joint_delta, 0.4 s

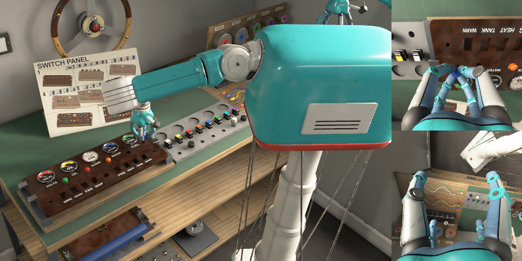R joints 80 47 -46 111 99 -113 -8, 387 -160 474, 0 0 -100, 0 100 0, 126, tips 0 -73 123, 72 0 123, 0 72 123, -72 0 123. L joints -25 76 -8 111 66 -64 6, 219 533 124, 0 -1 -100, -98 18 0, 11, tips 0 12 123, 13 0 123, 0 -12 123, -11 0 123. Torso joints 679. Base. Camera -996 509 1111, 78 -11 -62, -9 -99 6

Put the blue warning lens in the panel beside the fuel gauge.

R500500500500500500499500 L449496533405549551376489t500489494i485500492m500517491r515500491 B500500500
